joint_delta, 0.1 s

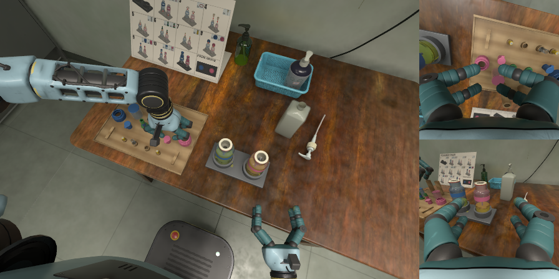R joints -65 11 2 135 -32 20 128, 324 -189 131, 94 33 -7, 33 -94 -1, 81, tips 18 -49 131, 19 49 131, -19 49 131, -19 -49 131. L joints 97 48 -109 112 88 -74 -17, 434 170 131, 1 -1 -100, -17 98 -1, 24, tips 19 20 109, 19 -20 109, -19 -20 109, -19 20 109. Torso joints 678. Base. Camera 211 -41 711, 39 14 -91, 36 -93 1

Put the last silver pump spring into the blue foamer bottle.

R498501500504500497501500t500500500i500500500m500500500r500500500 L515615464528487505366502t500501500i500500500m500499500r500500500 T498 B500500500
